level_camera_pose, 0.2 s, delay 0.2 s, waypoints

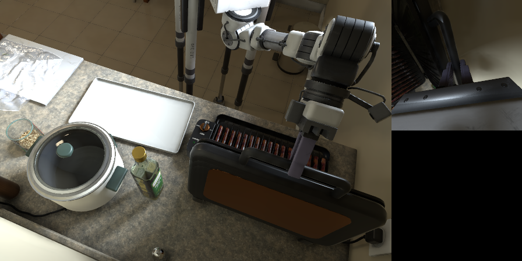R 190 436 173, -25 68 -69, -24 -74 -63, 18. Base. Camera 1756, 3 87 49, 100 -3 0
R548609293475568431476426437018 B500500500

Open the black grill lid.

R542610281474565429476424439016 B499500500
